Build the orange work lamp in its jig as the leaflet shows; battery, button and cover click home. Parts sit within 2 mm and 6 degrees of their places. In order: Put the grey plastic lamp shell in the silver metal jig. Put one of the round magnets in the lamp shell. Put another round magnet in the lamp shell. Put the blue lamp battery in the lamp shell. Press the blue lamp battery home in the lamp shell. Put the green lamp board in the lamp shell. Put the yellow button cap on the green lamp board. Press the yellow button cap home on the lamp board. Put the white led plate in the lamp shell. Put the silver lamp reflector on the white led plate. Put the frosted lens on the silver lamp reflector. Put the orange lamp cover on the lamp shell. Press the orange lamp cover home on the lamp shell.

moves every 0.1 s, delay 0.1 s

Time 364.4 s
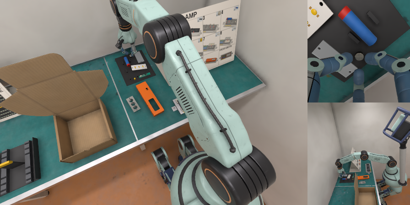C563 R464645406500600499438500579023t500481646i516510646m483510646e506562333 E475563

R500512500
R500507500
R500502500
hold
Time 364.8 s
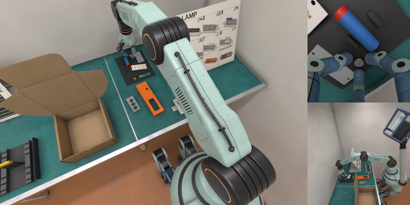C563 R464647407500600499438500579023t500481646i516510646m483510646e505564334 E475563

Rt500504500i497498500m504498500
hold
R500501500t500504500i497498500
Rt500504500i497498500m504498500
Rt500504500i497498500
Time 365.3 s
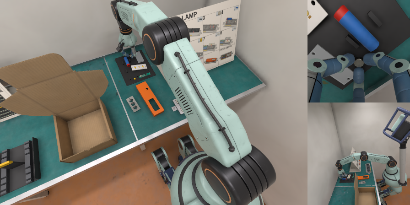C563 R464647407500600499438500579014t500485646i513508646m487508646e505564333 E475563

Rt500504500i497498500m504498500
Rt500501499i498499499m502499499
Rt500502499i496497498m504498498
Rt500502498
Ri497498498m503498498
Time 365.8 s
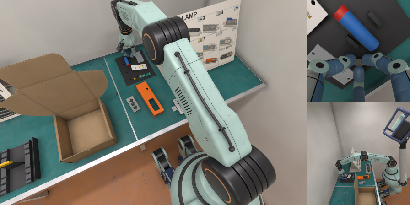C563 R464647407500600500438500579011t500486646i512507646m489507646e505563333 E475563

hold
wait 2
R500498500
R500494500
R500489500
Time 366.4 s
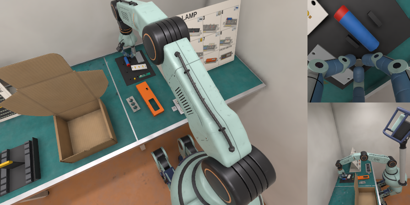C563 R464646406500600499438500579011t500487646i512507646m488507646e505563333 E475563

R500487500
R500486500
R500487500
hold
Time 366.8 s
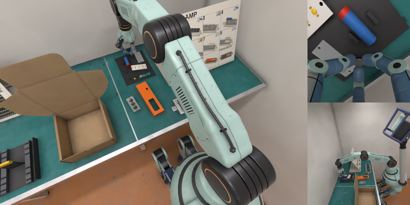C563 R464641406500600500438500579011t500487646i512507646m488507646e506561333 E475563

R500498500
hold
hold
R503493495500499500500
R506485487
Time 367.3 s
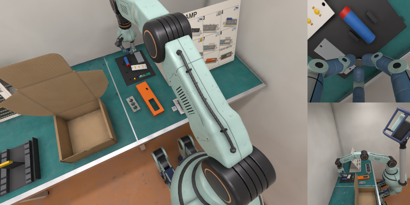C563 R464640406500600499438500578011t500487646i512507646m488507646e506559332 E475563

R513481472500498500500
R519483458499497500500
R524485450499497500500
R525486447500497500500
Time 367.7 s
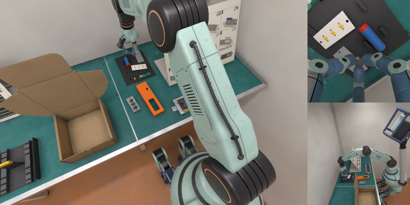C563 R471633392499600499435500576011t500487646i512507646m488507646e513536320 E475563

R525487447500497500500
R525487447499497499500
R528488449498496499500
R531490451499496500500
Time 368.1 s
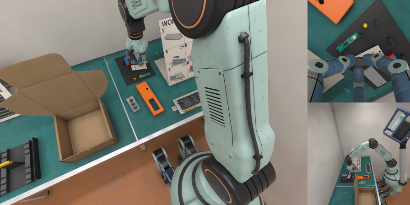C563 R482627369499600500432499573011t500487646i512507646m488507646e522517303 E475563

R537493455499496500500
R543495459499496499500
R549499467499496499500
R554503474499496499500
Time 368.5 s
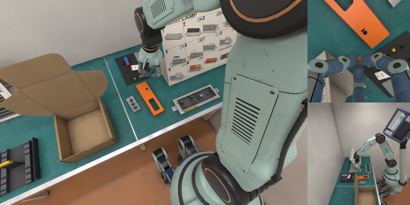C563 R499624350499600500427499569011t500487646i512507646m488507646e533507287 E475563

R556506483499497499500
R559508489499497499500
R560511495499496499500
R560512499499496499500
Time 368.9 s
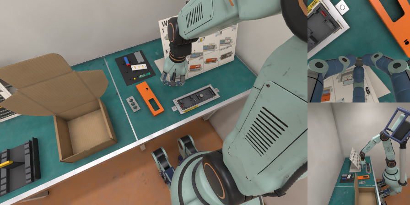C563 R524627343499600500424499565011t500487646i512507646m488507646e538504282 E475563

R560512501499497499500
R560513501500497499500
R554513501500497499500
R547514500500497498500
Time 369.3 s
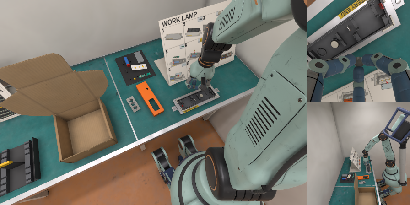C563 R549633342498600499421499561011t500487646i512507646m488507646e541506287 E475563

R536515501
R526515501500499499500
R515516501
R507515501
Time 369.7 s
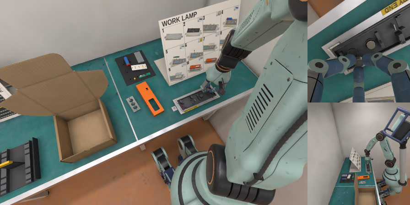C563 R563639342499600499419500559011t500487646i512507646m488507646e545508294 E475563

R502509501
R501503500
hold
R500500500
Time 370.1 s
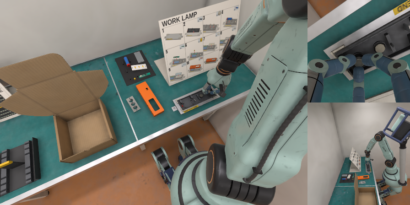C563 R564642342499600499419500559011t500487646i512507646m488507646e546509296 E475563

hold
R500502500
R500504500500499499500
R500505500
R500505500
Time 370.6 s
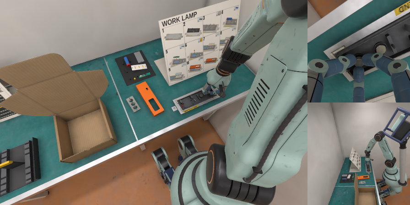C563 R564644342500600499419501558011t500487646i512507646m488507646e546510297 E475563

hold
R500501500
hold
hold
Rt500502500m502499499
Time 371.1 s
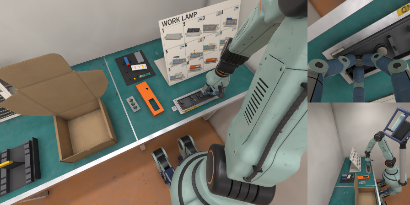C563 R564645342500600499419501558011t500487646i512507646m489507646e546510298 E475563

Rt500501500i499499500m501500500
Rt500499500i501501500m499501500
Rt500498499i502501500m498501500
hold
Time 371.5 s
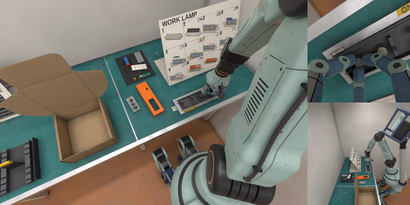C563 R564645342500600499419501558013t500486646i513508646m488507646e546510298 E475563

Rt500499500
hold
R500495500
R500489500
